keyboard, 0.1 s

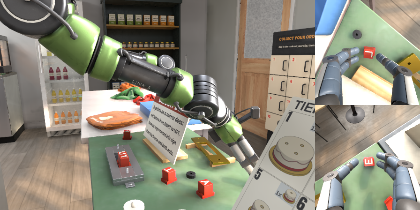R 236 268 529, 59 80 -12, -21 0 -98, 41, tips 0 -30 145, 12 29 147, -12 29 147. L 75 275 904, 1 98 19, 74 12 -66, 39, tips 0 29 145, 12 -27 146, -12 -28 146. Base. Camera 328, 0 21 98, 100 2 0

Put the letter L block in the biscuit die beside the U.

R> x1 L> f5 x5 thumb 0 -3 0 index 0 3 0 middle 0 1 0
